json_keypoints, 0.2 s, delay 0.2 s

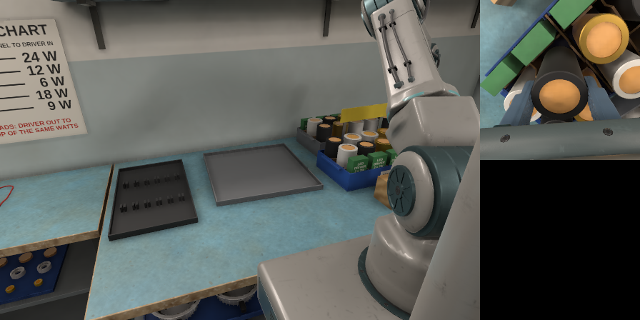R 526 -407 141, -1 0 -100, 59 81 0, 55. Base. Camera -161 333 486, 86 -24 -45, -28 -96 -3
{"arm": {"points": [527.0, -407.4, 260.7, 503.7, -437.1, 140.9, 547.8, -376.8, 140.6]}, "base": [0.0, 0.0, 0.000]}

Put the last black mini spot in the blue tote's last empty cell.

{"arm": {"points": [526.7, -407.3, 220.3, 506.6, -432.9, 100.4, 544.7, -380.8, 100.2]}}
